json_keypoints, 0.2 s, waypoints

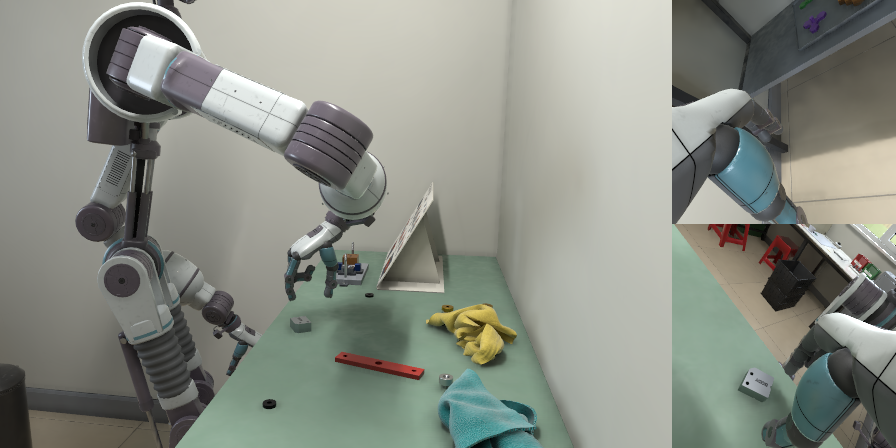R 348 -170 861, -2 0 -100, -99 -14 2, 44, tips 22 13 153, 21 102 155, 9 54 93. L 216 303 445, -6 16 -99, -100 -1 6, 119, tips 22 14 152, 30 -130 154, 6 -130 154. Camera 182 -1447 1281, 17 97 -20, 98 -18 0
{"right": {"points": [350.2, -170.1, 980.5, 379.7, -165.1, 859.9, 316.0, -174.0, 861.2], "thumb": [21.7, 13.3, 153.0], "index": [21.1, 101.8, 154.5], "middle": [8.7, 54.4, 92.6]}, "left": {"points": [224.0, 284.6, 563.0, 147.0, 302.5, 449.0, 285.7, 304.3, 440.4], "thumb": [21.5, 13.6, 151.9], "index": [29.9, -129.7, 153.6], "middle": [5.8, -130.2, 154.5]}}

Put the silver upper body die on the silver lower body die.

{"right": {"points": [338.0, -196.0, 972.6, 366.9, -190.9, 851.9, 303.7, -202.0, 853.4], "thumb": [21.7, 13.4, 153.1], "index": [20.9, 101.9, 154.5], "middle": [8.7, 54.2, 92.3]}, "left": {"points": [224.3, 284.6, 563.1, 147.3, 302.5, 449.1, 286.1, 304.3, 440.5], "thumb": [21.6, 13.5, 151.9]}}
